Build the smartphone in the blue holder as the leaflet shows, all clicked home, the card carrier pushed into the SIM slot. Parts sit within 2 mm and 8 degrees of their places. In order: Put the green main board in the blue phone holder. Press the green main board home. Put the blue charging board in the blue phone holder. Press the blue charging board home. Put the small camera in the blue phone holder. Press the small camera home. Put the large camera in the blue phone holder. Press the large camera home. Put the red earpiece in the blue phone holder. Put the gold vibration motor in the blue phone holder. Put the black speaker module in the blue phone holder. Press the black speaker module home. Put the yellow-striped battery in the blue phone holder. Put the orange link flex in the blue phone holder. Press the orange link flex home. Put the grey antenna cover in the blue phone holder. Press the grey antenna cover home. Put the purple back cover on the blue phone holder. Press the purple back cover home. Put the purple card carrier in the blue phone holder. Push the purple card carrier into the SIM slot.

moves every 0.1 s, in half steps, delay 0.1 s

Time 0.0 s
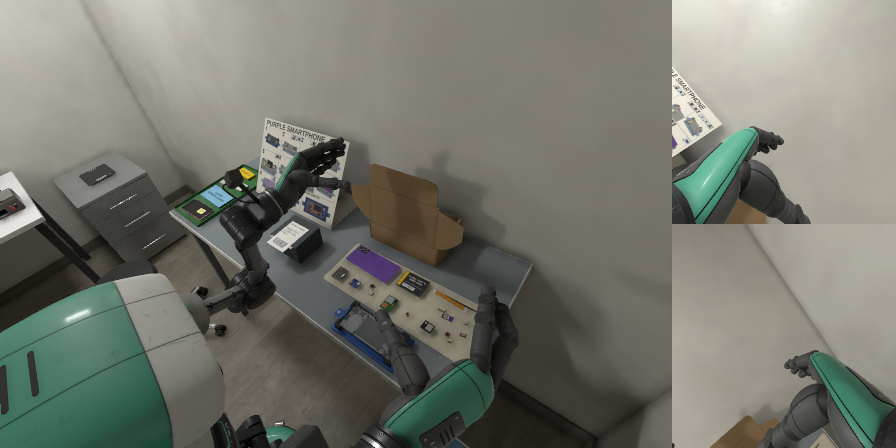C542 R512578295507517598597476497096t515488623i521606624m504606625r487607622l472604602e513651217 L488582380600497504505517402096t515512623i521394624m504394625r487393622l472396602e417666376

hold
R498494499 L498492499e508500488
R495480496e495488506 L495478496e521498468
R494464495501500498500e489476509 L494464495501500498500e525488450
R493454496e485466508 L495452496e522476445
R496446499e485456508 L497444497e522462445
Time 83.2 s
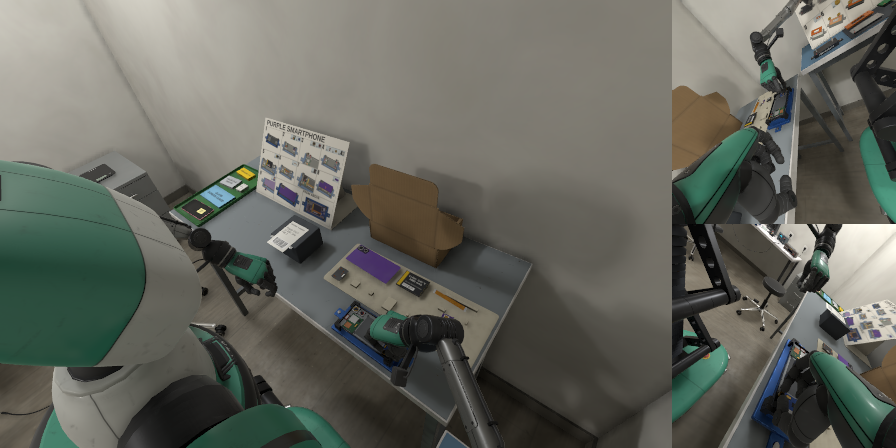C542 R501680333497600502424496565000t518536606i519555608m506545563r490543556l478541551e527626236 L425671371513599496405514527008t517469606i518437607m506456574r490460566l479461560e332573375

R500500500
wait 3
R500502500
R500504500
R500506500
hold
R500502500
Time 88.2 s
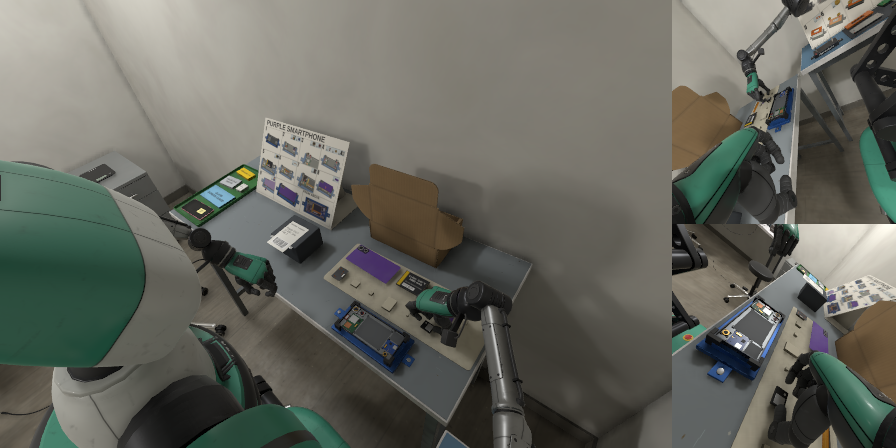C542 R529682348498600501429498571018t517524606i517570607m506543574r490540566l478539560e527628254 L425671371513599496405514527008t517469606i518437607m506456574r490460566l479461560e332573375

R500500500
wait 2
R500506500
R500514500e502498501
R500514500
R500510500
hold
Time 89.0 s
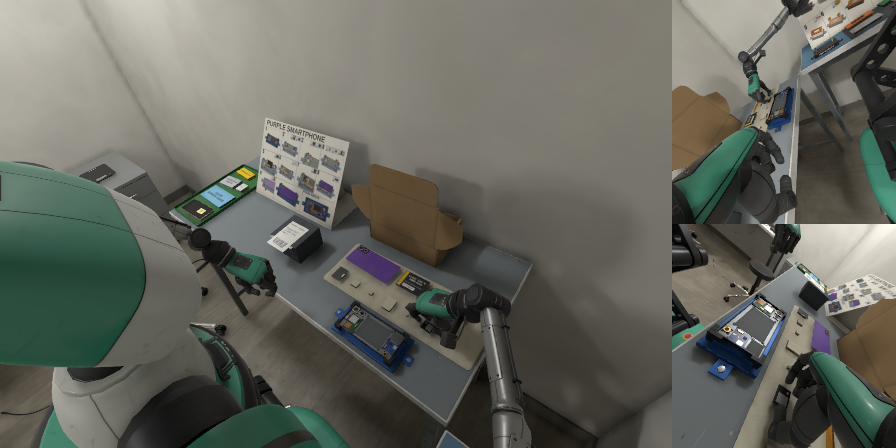C542 R529685348498600501429498571018t517524606i517570607m506543574r490540566l478539560e527628254 L425671371513599496405514527008t517469606i518437607m506456574r490460566l479461560e332573375

hold
hold
Rt500505500i500495500
Ri501490500
Ri500495500
Rt500499500i500499500
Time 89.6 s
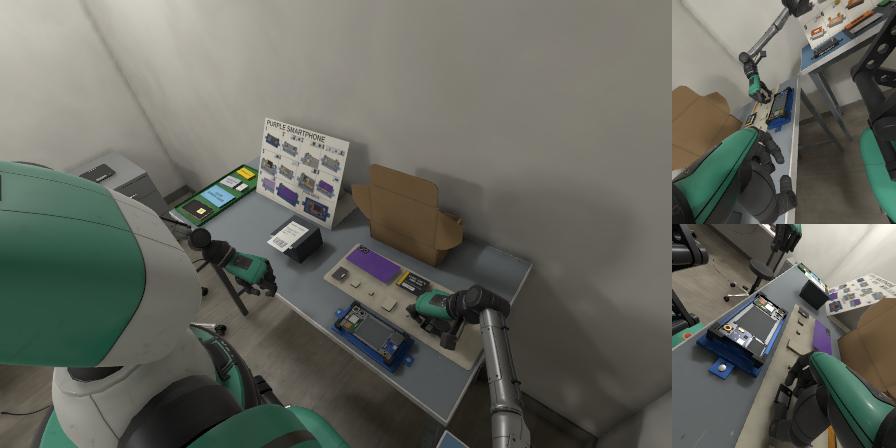C542 R529685349498600501429498571013t517526607i517565608m506543574r490540566l478539560e527628254 L425671371513599496405514527008t517469606i518437607m506456574r490460566l479461560e332573375

Rt500501499i500498499m500500499l501500499
Rt500503498i501496498m500500497r500500497l501500497
Rt500504498i501495498
Rt500506498i501494498m500500497r500500497l501500497
Rm500500497r500500497l501500497
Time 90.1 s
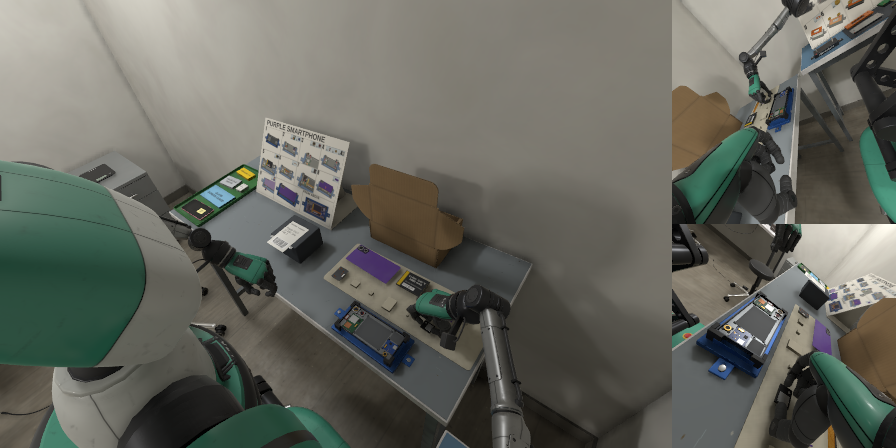C542 R529685348498600501429498571013t517527607i518565608m506543571r490540563l479539557e527628254 L425671371513599496405514527008t517469606i518437607m506456574r490460566l479461560e332573375

Rm500500497r500500497
Rm500500497r500500497l500500498
R500492500i501493497m500500497r500500497l500500498
R500478500
R498462499m500500497r500501498l500501498
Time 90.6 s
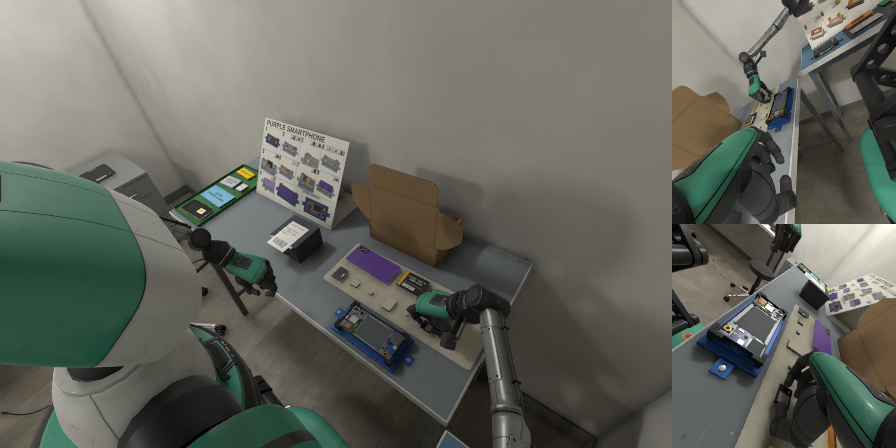C542 R529685348498600501429498571013t517527607i517565608m506543567r491539559l479539554e527628254 L425671371513599496405514527008t517469606i518437607m506456574r490460566l479461560e332573375

R493448496
R475448492500498500500
R448460481500494500500m500501498r499501499l500501499
R429478472500492500500
R421492471499492502500
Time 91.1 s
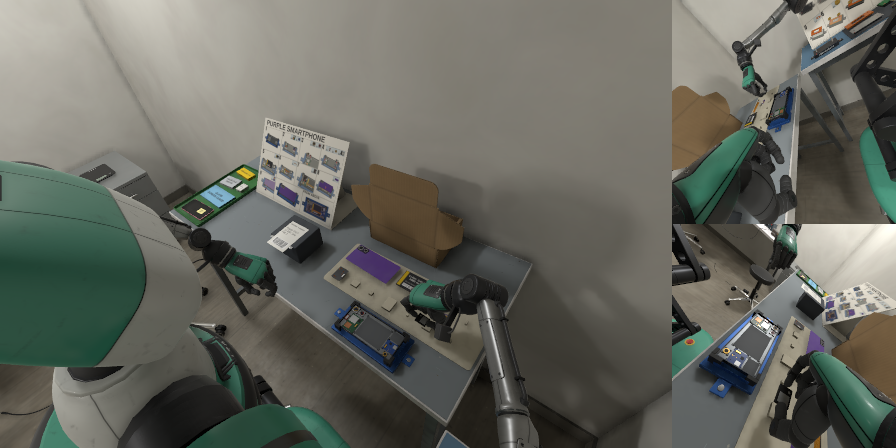C542 R523673346499600501428498569013t517527607i517565608m506544564r490540557l479540552e529625250 L425671371513599496405514527008t517469606i518437607m506456574r490460566l479461560e332573375

R436510476499492502500m500501500r500502499l500501499
R462528486
R481534494
R493530499
R498520499
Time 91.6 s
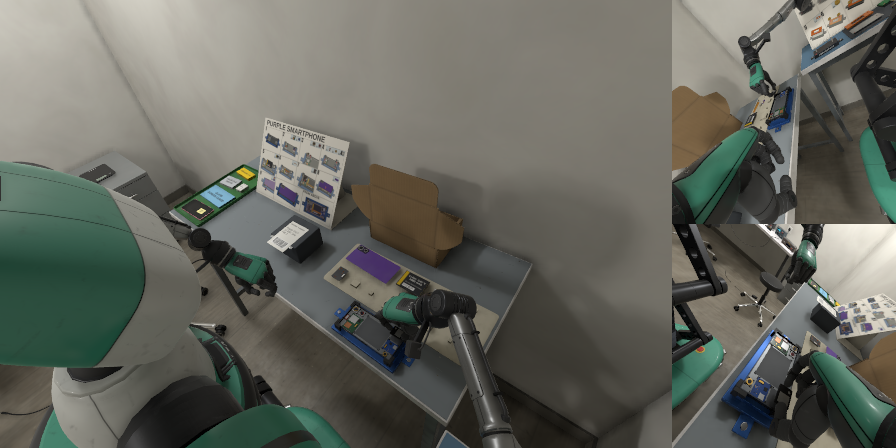C542 R509677341499600500425499566013t517527607i517565608m506545563r490542556l478542551e527627245 L425671371513599496405514527008t517469606i518437607m506456574r490460566l479461560e332573375

hold
R500502500
hold
hold
hold
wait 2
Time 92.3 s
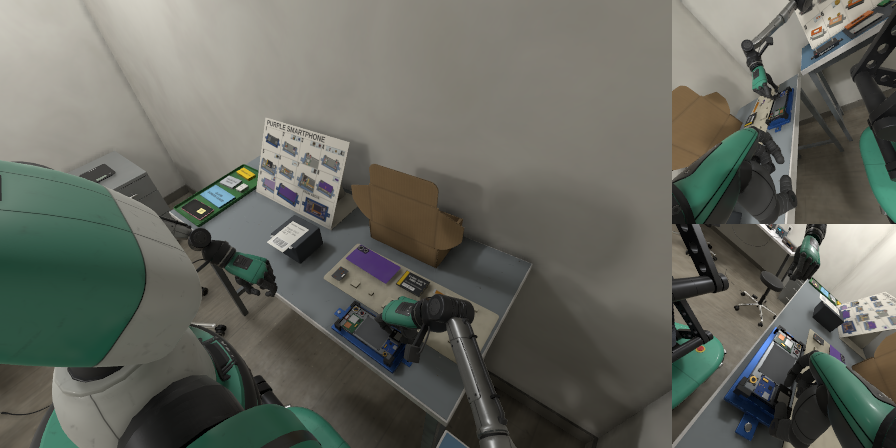C542 R509680341498600500425499566014t517527607i517565608m506545563r490543556l478542550e527628245 L425671371513599496405514527008t517469606i518437607m506456574r490460566l479461560e332573375

R500502500
R500506500
R500506500
R500504500
hold
hold
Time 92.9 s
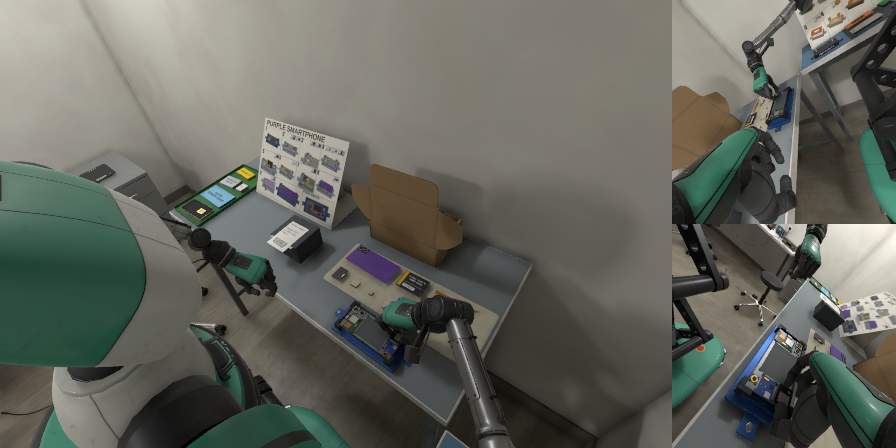C542 R509681341499600500425499566014t517527607i517565608m506545563r490543556l478542550e527629245 L425671371513599496405514527008t517469606i518437607m506456574r490460566l479461560e332573375

hold
Rt500503499i500496499
Rt501500500i500499500
Rt500499500i500501500
Rt500498500i500502500
Rt500497500i500503499
Rt500497500i500503500
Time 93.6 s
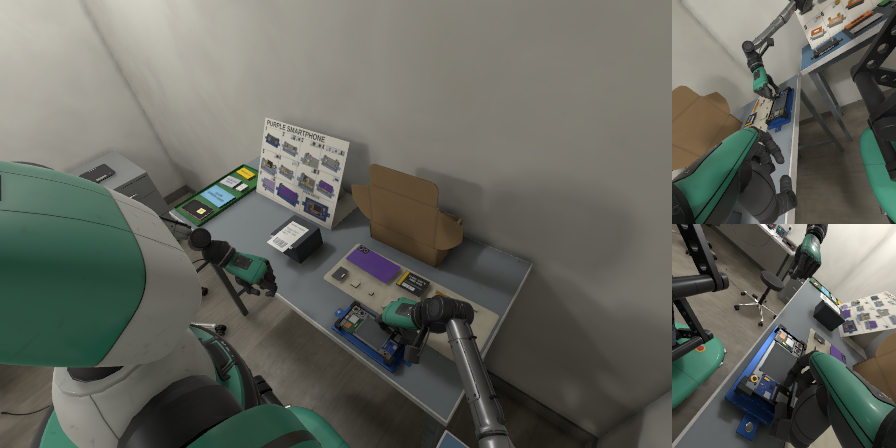C542 R509681341499600500425499566015t517526607i517566608m506545563r490543556l478542550e527629245 L425671371513599496405514527008t517469606i518437607m506456574r490460566l479461560e332573375

Rt500497500
Rt499497500
Rt499498501
hold
hold
R501498498
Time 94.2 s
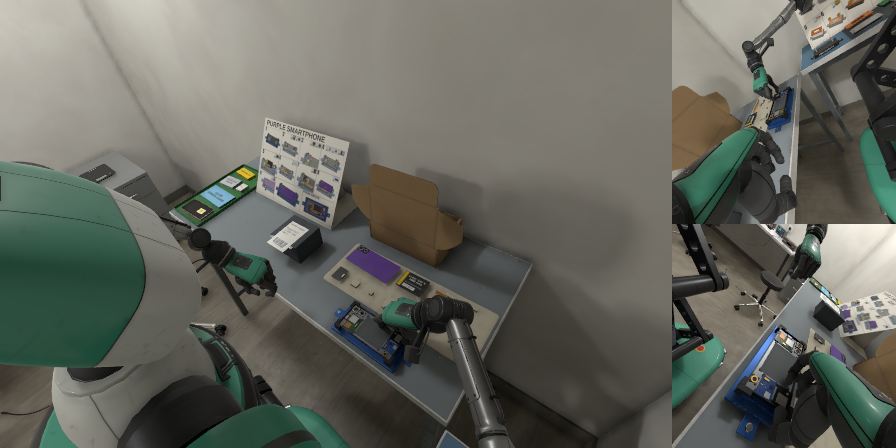C542 R509681341499600500425499566020t516522607i517569608m506545563r490543556l478542550e527629245 L425671371513599496405514527008t517469606i518437607m506456574r490460566l479461560e332573375

R501496498
R500492500e506492500
R500490500t500502500m500499505r500498503l500499501
Rm500498507r500498506l500498505
Rt501502499m500498508r500498506l500498504
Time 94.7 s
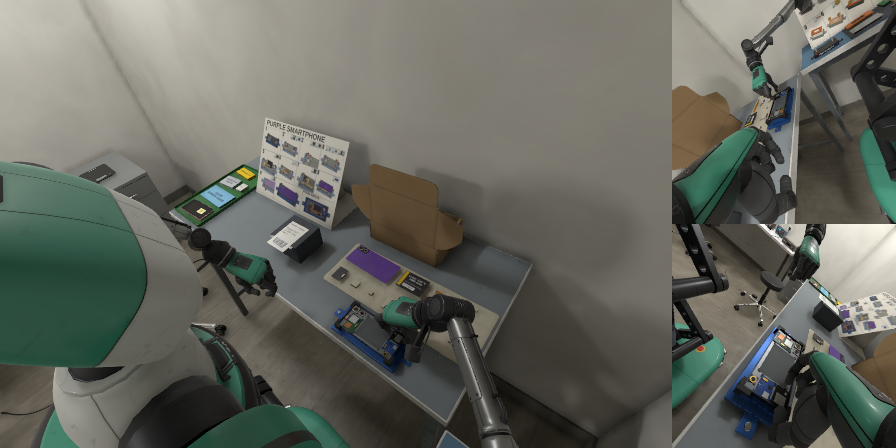C542 R509680341499600500425499566019t516523607i517569608m506544566r490541558l478541551e527627245 L425671371513599496405514527008t517469606i518437607m506456574r490460566l479461560e332573375

Rm500500506r500500503l501499506
Rr500500502
Rt500502500i500497500m500500503r500500504l501500504
R499500502t500505500i500494500
Rm500500501
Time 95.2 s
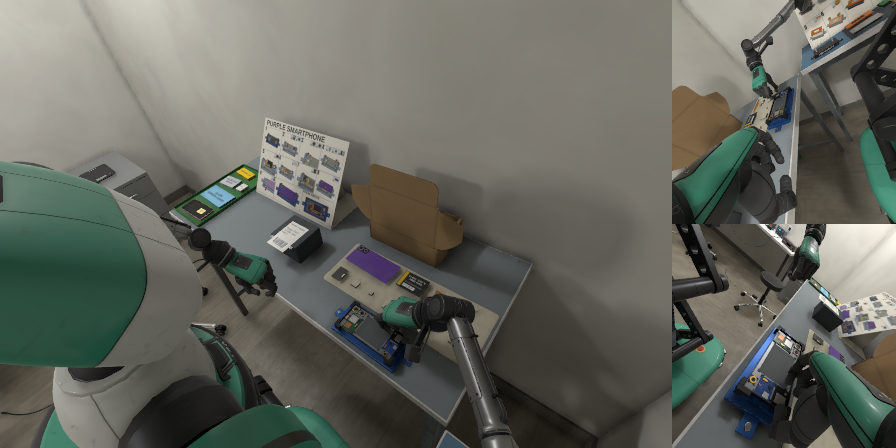C542 R509680341498600500425499566015t517525606i517568608m506543574r490540565l479539559e527627245 L425671371513599496405514527008t517469606i518437607m506456574r490460566l479461560e332573375

R502502501500500497500i501494500
R502504501498500496500t500502500i501494500
Rt500502500i501494499
R500502500498500499500t500503500
R502502501497500497500t500503500
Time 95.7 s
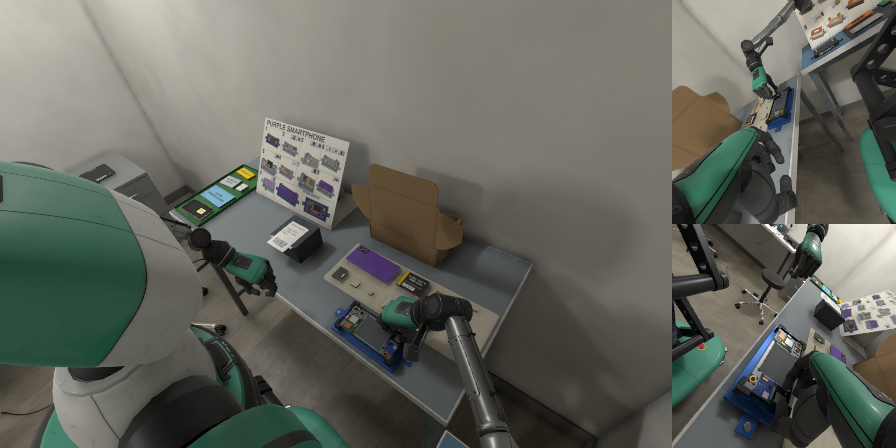C542 R509680341500600499425501566005t517531607i519558608m506543574r490540566l479539560e527627245 L425671371513599496405514527008t517469606i518437607m506456574r490460566l479461560e332573375

R502502501t500504500i500499500
R502502501498500499500t500504500
R500502500498500499500t500504500
R500504500t501503498i501496498m500500499r500500499l500500499
R501508498t500500499i500499500m500501500r499500500l500499500
